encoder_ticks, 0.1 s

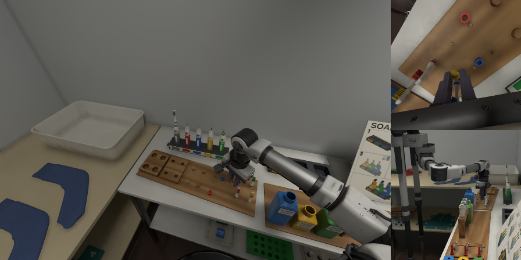R joints 71 86 -93 124 -95 90 -87, 635 -63 851, 0 0 -100, 65 76 0, 16. Torso joints 626. Base. Camera 253 16 1427, 75 15 -65, 19 -98 0
2858,3023,991,3456,965,3072,1059,16,626,0,0,2048

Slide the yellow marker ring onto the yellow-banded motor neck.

2792,3054,1046,3413,1019,3100,1102,0,626,0,0,2048
